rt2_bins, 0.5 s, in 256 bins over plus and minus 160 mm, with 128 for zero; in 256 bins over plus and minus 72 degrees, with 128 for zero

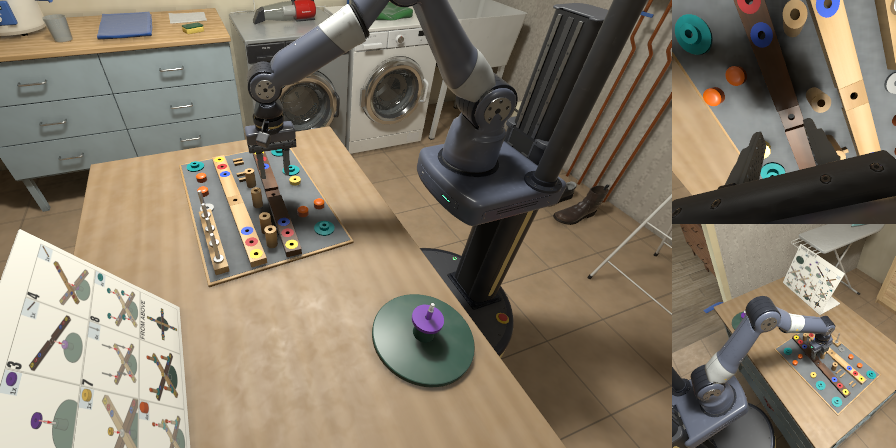R 582 -85 97, -1 0 -100, 100 -7 -1, 48. Base. Camera 718 700 636, -27 -69 -67, -94 34 2

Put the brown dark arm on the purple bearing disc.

0 133 112 97 128 128 131 144 128 128 128
